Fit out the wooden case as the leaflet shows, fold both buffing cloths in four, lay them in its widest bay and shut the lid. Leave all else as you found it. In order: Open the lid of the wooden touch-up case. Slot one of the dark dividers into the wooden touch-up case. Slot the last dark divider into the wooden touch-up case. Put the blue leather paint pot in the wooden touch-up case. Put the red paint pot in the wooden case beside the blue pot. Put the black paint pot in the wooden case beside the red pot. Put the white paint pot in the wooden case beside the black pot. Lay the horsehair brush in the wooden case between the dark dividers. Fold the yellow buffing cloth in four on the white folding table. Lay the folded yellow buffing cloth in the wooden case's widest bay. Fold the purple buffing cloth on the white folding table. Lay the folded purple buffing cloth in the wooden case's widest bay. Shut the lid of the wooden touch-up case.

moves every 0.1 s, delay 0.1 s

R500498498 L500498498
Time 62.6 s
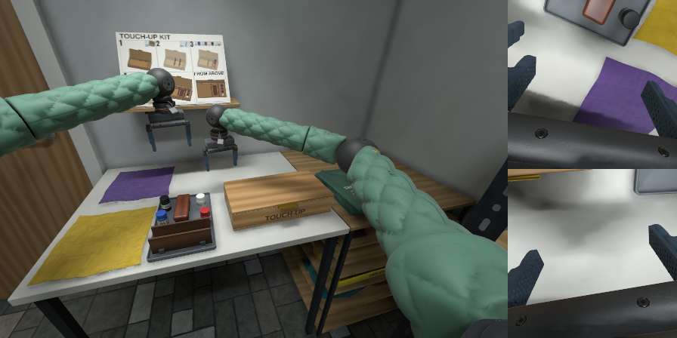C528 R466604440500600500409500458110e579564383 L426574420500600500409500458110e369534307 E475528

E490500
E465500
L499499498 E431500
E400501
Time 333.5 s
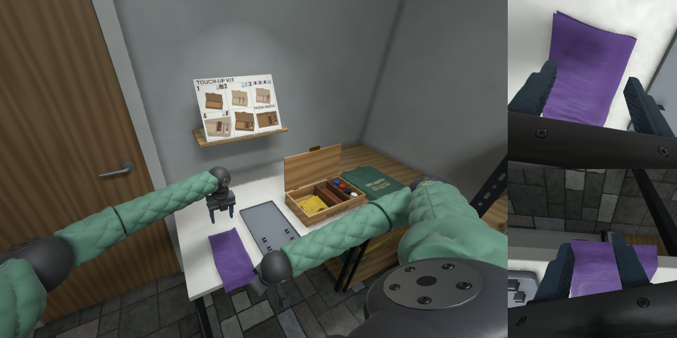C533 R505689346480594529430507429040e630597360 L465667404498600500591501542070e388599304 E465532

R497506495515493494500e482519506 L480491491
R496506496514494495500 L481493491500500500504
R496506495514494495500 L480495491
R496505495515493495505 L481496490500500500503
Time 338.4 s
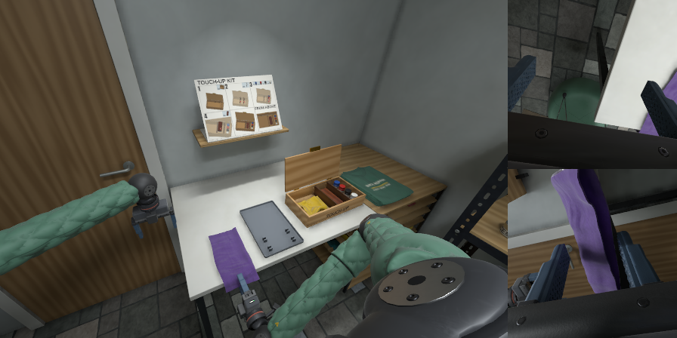C532 R487699357458500591500600500041e605633358 L409659381500600500591500542110e347594270 E465532

R501494496501500500484
R501494497
R501495497
hold
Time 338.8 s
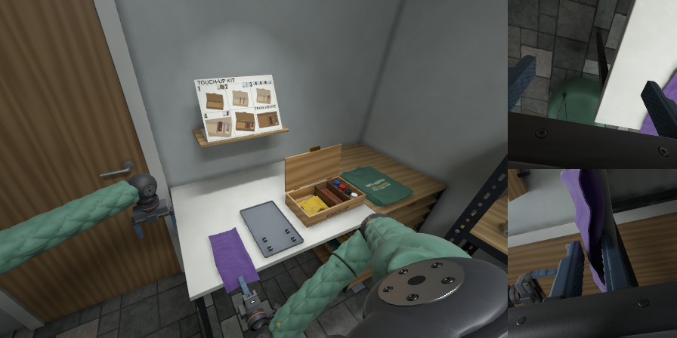C532 R488697356457500591500600500020e606633358 L409659381500600500591500542110e347594270 E465532

R500498498
R500498498500500500481
hold
hold
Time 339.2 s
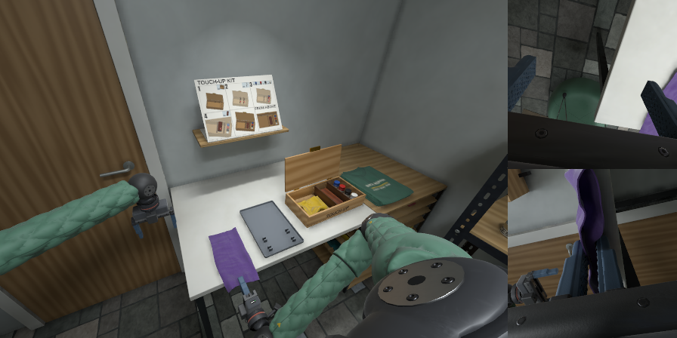C532 R488696356457500591500600500010e606633358 L409659381500600500591500542110e347594270 E465532

hold
hold
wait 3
R500500497500500500529
R501503496500500500540
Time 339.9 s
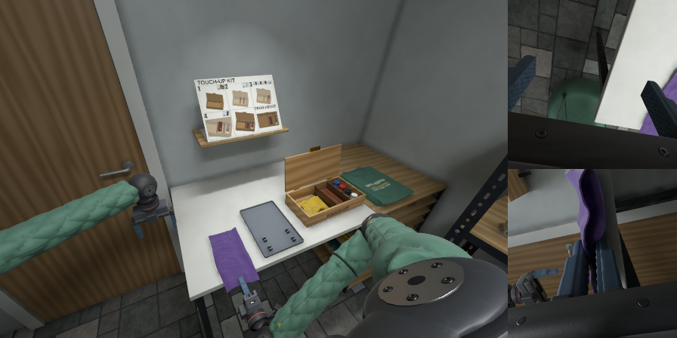C532 R488696355458500591500600500010e606633358 L409659381500600500591500542110e347594270 E465532

R501505497500500500540
R500506500500500500540
R499504500500500500525
hold
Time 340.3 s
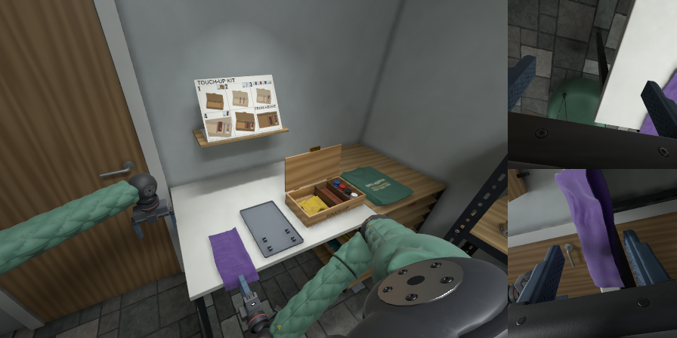C532 R488699355458500591500600500078e605634357 L409659381500600500591500542110e347594270 E465532

hold
hold
hold
hold
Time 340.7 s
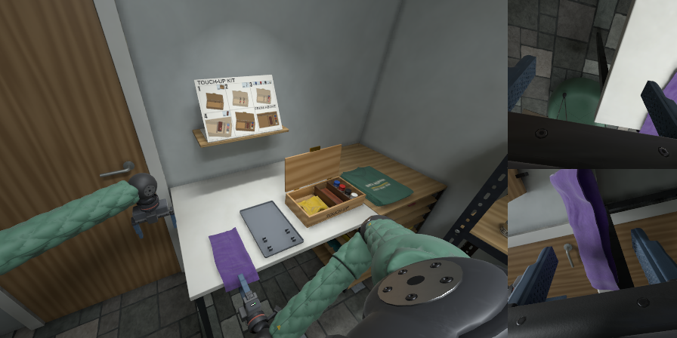C532 R488699355457500591500600500078e605634357 L409659381500600500591500542110e347594270 E465532

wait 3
R498495503
R496492506
R497490505e497494506
R500489500
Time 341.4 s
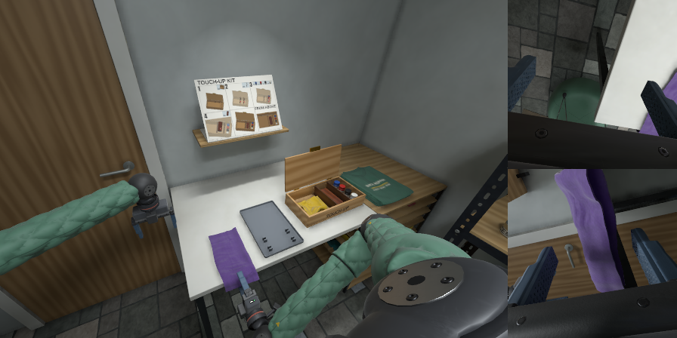C532 R487697357458500591500600500078e605633359 L409659381500600500591500542110e347594270 E465532

R502489496
R502491493
R503490491
R503489492
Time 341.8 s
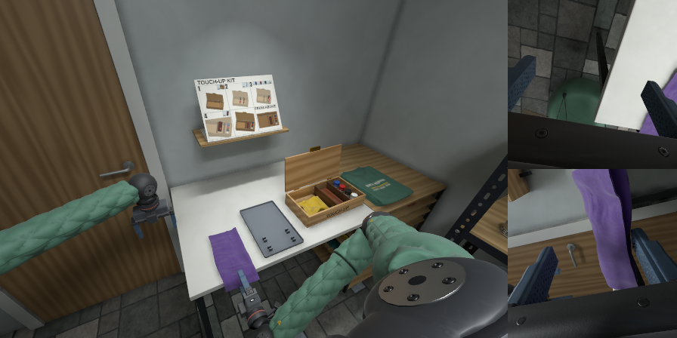C532 R488693355457500591500600500078e607631359 L409659381500600500591500542110e347594270 E465532

R502488493
R502487494
R501487496
R501488497501500500478
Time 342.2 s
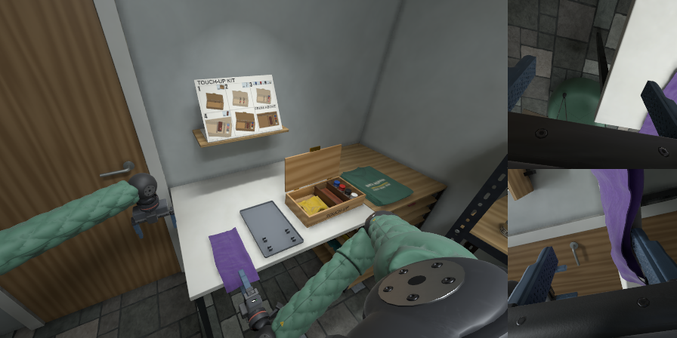C532 R489688353458501591500600500078e608630359 L409659381500600500591500542110e347594270 E465532

R500497498
R500506498500500500462e494502502
R500511499
R500510499500500500482
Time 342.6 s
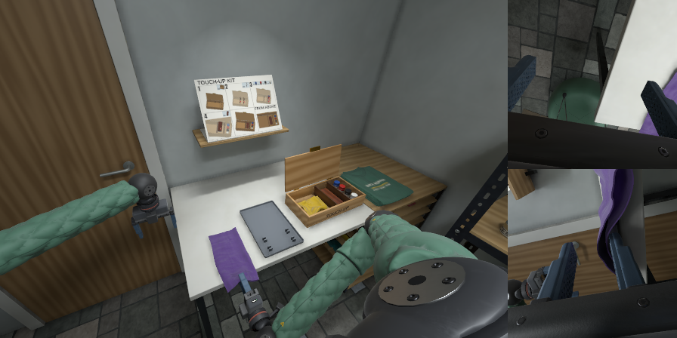C532 R489690353458500591500600500034e608630359 L409659381500600500591500542110e347594270 E465532

R499510499
R499508500
R498505504
R496502506500500500483
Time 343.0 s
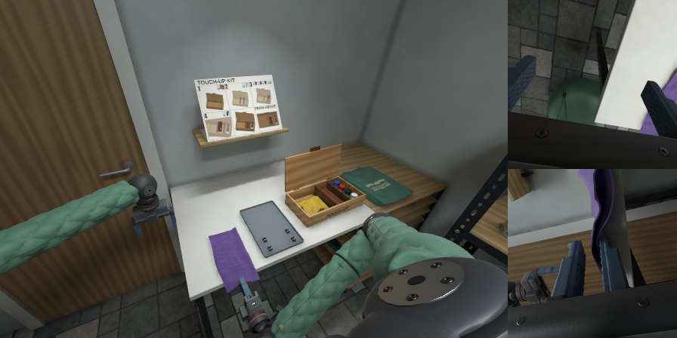C532 R489694353458500591500600500017e607632358 L409659381500600500591500542110e347594270 E465532

R496503505
R499505501
R500503499
hold
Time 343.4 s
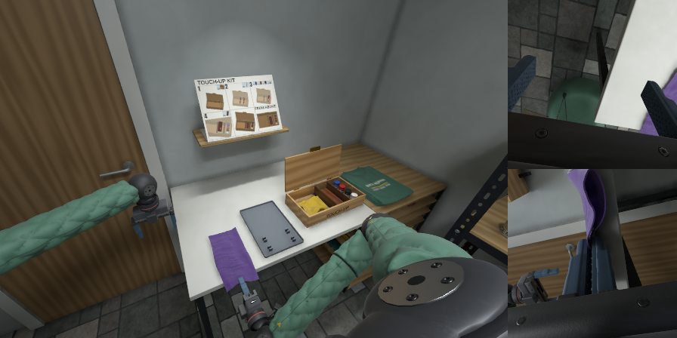C532 R488696355458500591500600500003e606633358 L409659381500600500591500542110e347594270 E465532

hold
hold
R500492499497500498500
R499484500493500496500e504486508
R498476502490500495500e508479510
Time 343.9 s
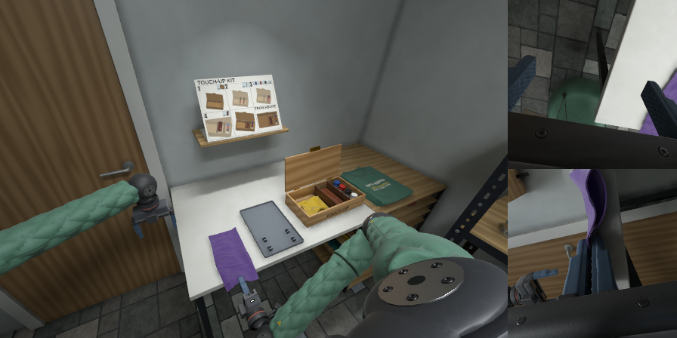C532 R488693356458506590503600495003e607630359 L409659381500600500591500542110e347594270 E465532

R498472502487500494500e511476510
R498469503486500493500e512473510
R497470504486500493500e511474510
R496473506486500494500e507475510
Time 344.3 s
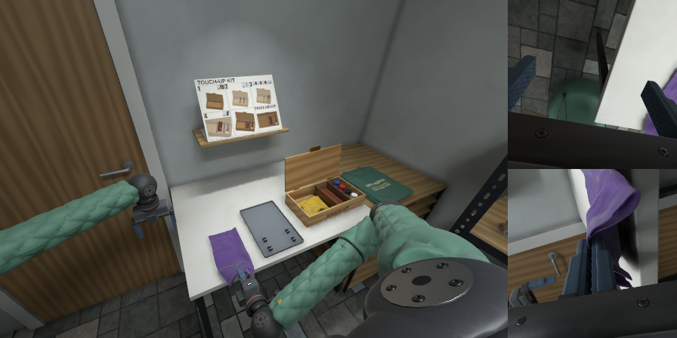C532 R487681357460528587513596475003e612620363 L409659381500600500591500542110e347594270 E465532

R496475507485500494500e506474511
R495476509485500493500
R495478509486500493500
R495477510486500493500
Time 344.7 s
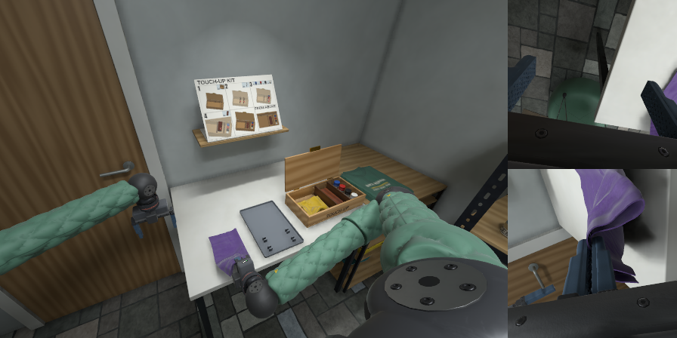C532 R485673361463547580521588457003e614611366 L409659380500600500591500542110e346594270 E465532

R494477510485500493500
R494478509485500493500
R495478509486500493500
R495478509486500493500
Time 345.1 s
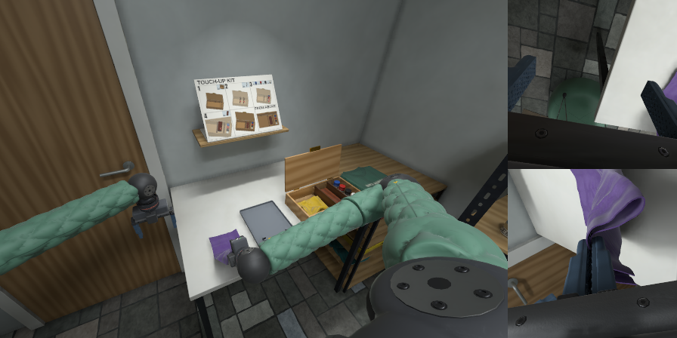C532 R483664366469567567529574440003e615601370 L409659380500600500591500542110e346594270 E465532

R495477509485500494500e494477510
R495474510485500494500e494476510
R495472512486500493500e492479510
R495472513486500493500e491482509
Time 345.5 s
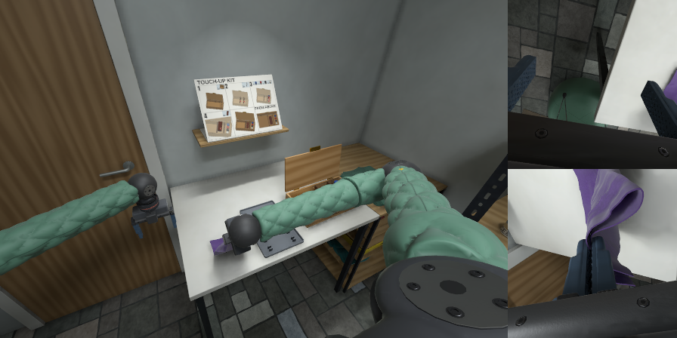C533 R481652371477584549536554424003e614589375 L409659380500600500591500542110e346594270 E465532

R494473512486501494500e490485509
R494472512487501494500e488485510
R495472512487500493500
R495471512486500493500
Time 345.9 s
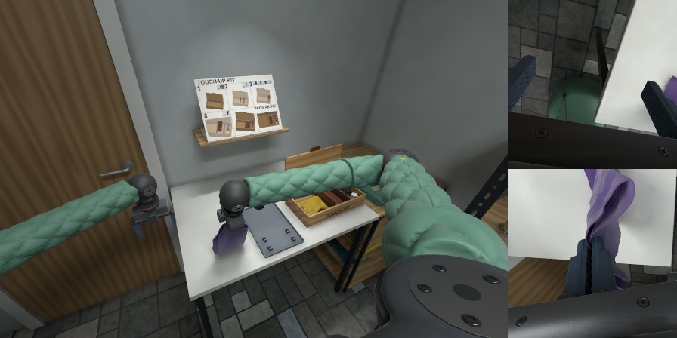C533 R478642377485593534539537416003e611584377 L409659380500600500591500542110e347593270 E465532

R495471511486500494500
R497471512486500494500
R500472513487501494500
R504476513491506496500
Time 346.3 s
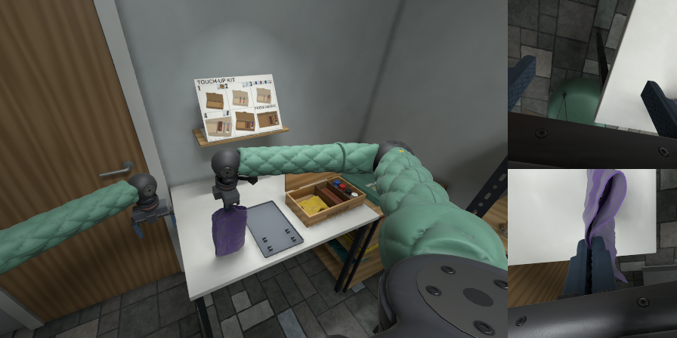C533 R477629383495599511542513410003e606577381 L409659380500600500591500542110e347593270 E465532

R509479514494512498500
R513482513497515499500
R516483513498516499500
R517484514498515499500
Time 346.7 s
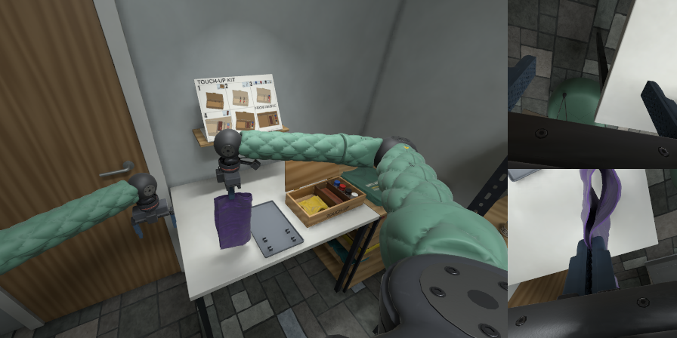C533 R482621389498600506523506403003e609574380 L409659380500600500591500542110e347593270 E465532

R518484515498516499500
R518484514498516499500
R517484513498516500500e509493496
R517485514498516500500e509494496
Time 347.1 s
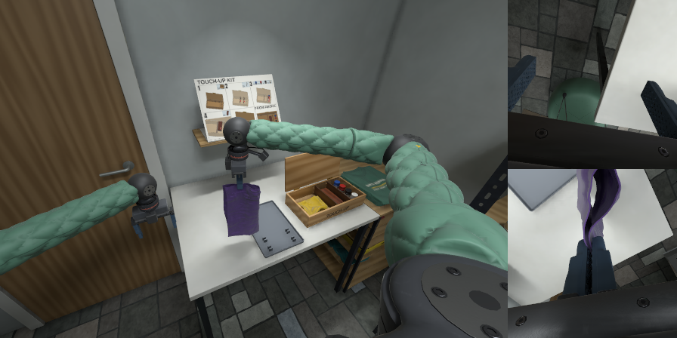C533 R489616395500600503503503400003e613572378 L409659380500600500591500542110e346593270 E465532

R518486514498516500500e508495496
R518489513499515499500
R519491513500516499500
R519494512500516500500
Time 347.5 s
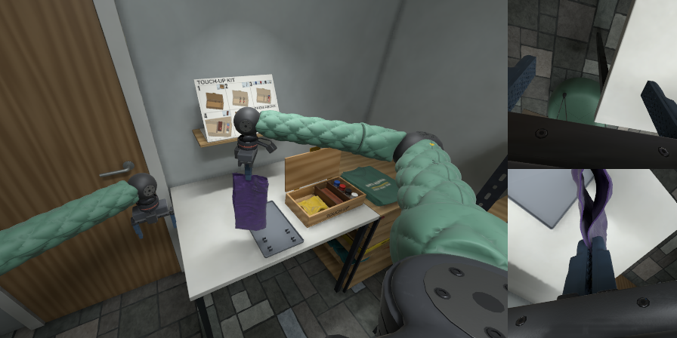C533 R497611402501600500479500402003e619569375 L409659380500600500591500542110e346593270 E465532

R520495512500515500500
R521495513500516500500
R521496512501516500500
R521497512501516500500
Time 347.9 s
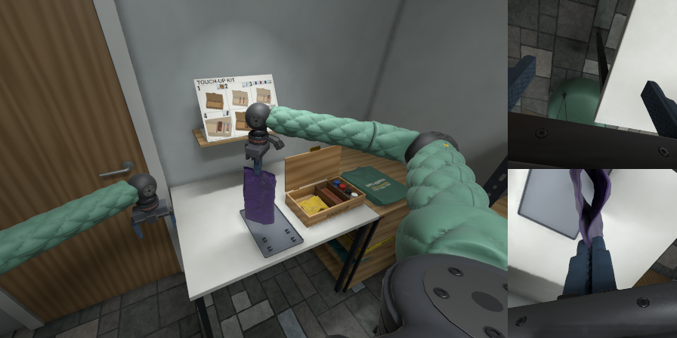C533 R507609409500600500454500411003e626567370 L409659380500600500591500542110e346593269 E465532

R521497512500516500500
R521497512500516500500
R521497512500516500500
R520496512501516500500
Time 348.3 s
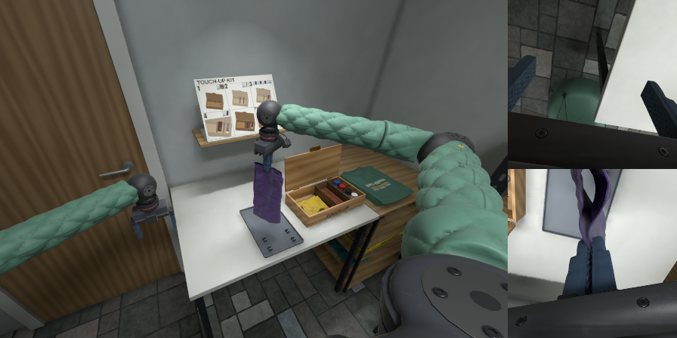C533 R516609415500600500434500425003e632566366 L409659380500600500591500542110e346593269 E465532

R521496513501516500500
R520496512500516500500
R521496512500516500500
R518497510500514499500
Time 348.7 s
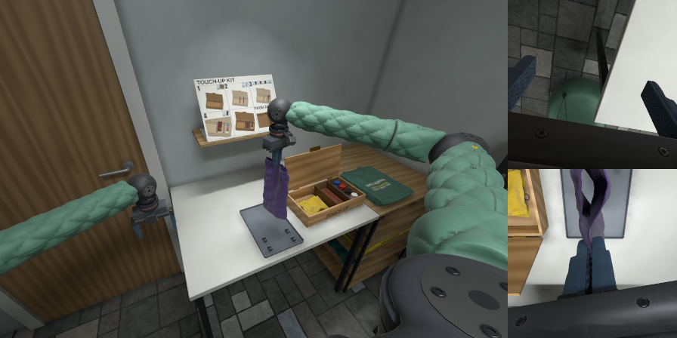C533 R525608421500600500418500443003e637565362 L409659380500600500591500542110e346594269 E465532

R516497509500512499500
R512497506501509500500
R508498504501506500500
R504498501500504500500
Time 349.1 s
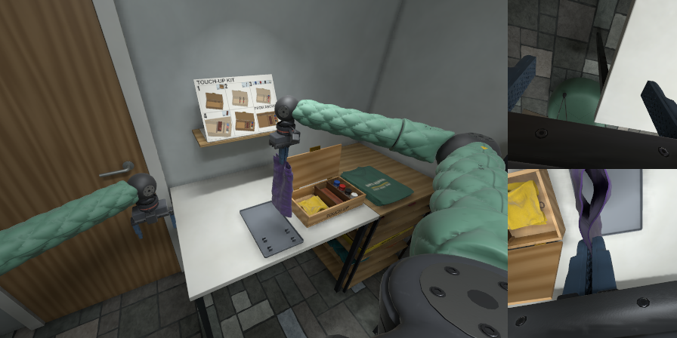C533 R530608424501600500411501454003e639564360 L409659380500600500591500542110e346594269 E465532

hold
hold
hold
hold
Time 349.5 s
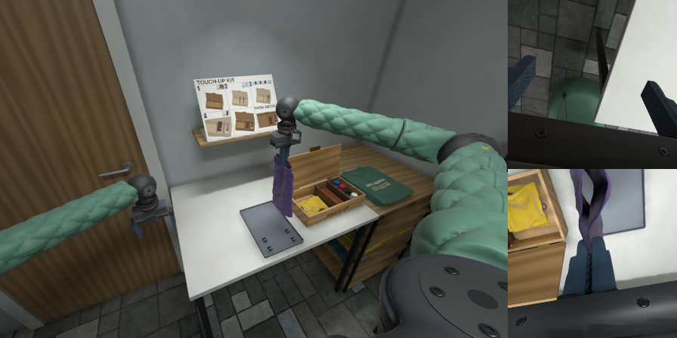C533 R531608425501600500410501456003e639564360 L409659380500600500591500542110e346594269 E465532

hold
R499497498
hold
hold
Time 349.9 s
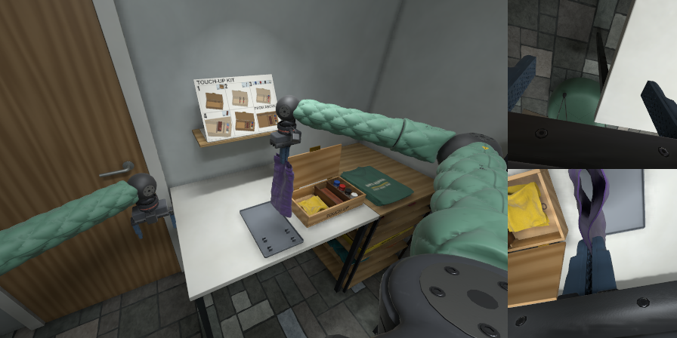C533 R530608425501600500410501456003e639564360 L409659380500600500591500542110e346594269 E465532

R500498498
hold
hold
hold
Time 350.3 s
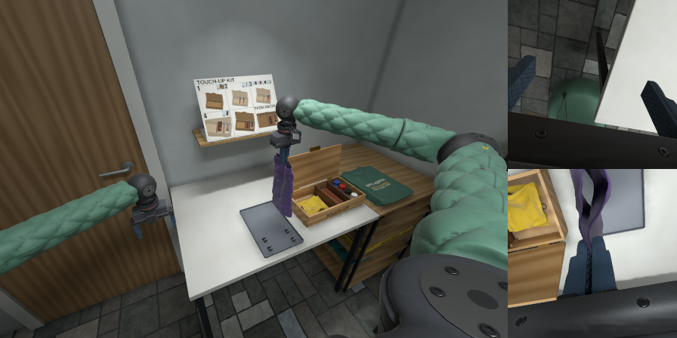C533 R530608425501600500410501456003e639564360 L409659380500600500591500542110e346594269 E465532

hold
hold
hold
hold
hold
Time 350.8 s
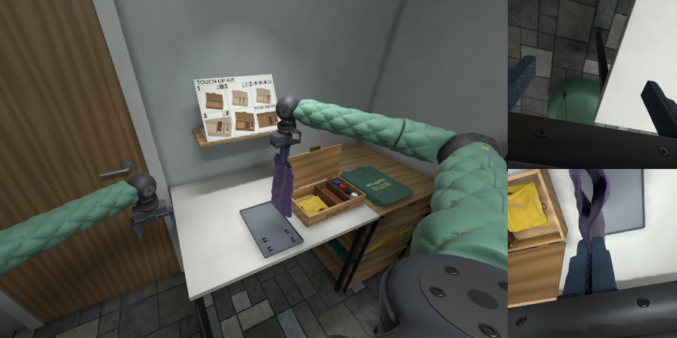C533 R530608425501600500410501456003e639564360 L409659380500600500591500542110e346594269 E465532

hold
hold
R506498502
R512498506
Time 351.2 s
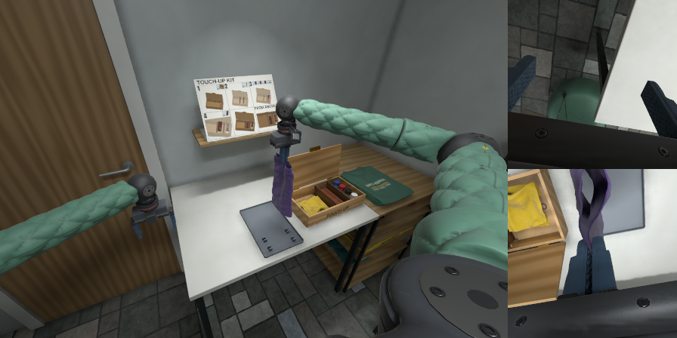C533 R531608425501600500410501456003e639564360 L409659380500600500591500542110e346594269 E465532

R518497509
R521496511500501500500
R524496513
R524497513501502500500
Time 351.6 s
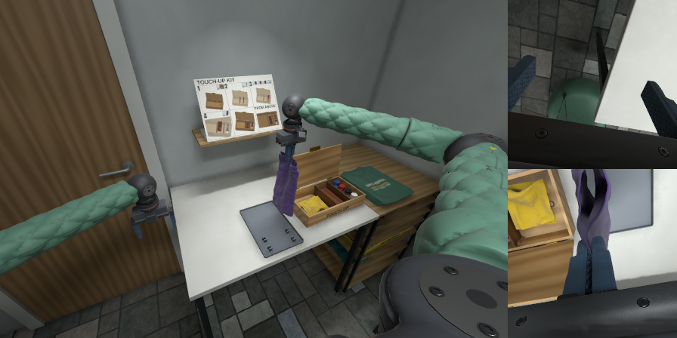C533 R538607429500600500410500457003e642563357 L409659380500600500591500542110e346594269 E465532

R524497513
R523497513
R523497513500501500500
R523497513
